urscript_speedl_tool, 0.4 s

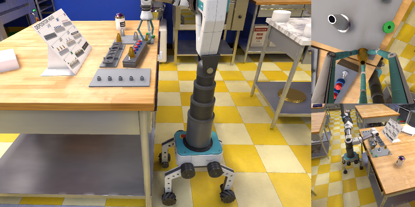R -67 512 1571, 0 100 0, 98 0 -20, 34, tips 0 -24 200, 20 12 200, -20 12 200. Base. Camera 1438, -1 56 83, 100 2 0

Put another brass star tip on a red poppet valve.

speedl(in_tool([0.000, 0.000, -0.041, 0.00, 0.00, 0.00]), a=5)
rq_move(231)
set_thumb([0.000, 0.017, -0.007])
set_index([-0.031, -0.020, -0.009])
set_middle([0.024, -0.016, -0.009])
set_base([0.000, 0.000, 0.000])
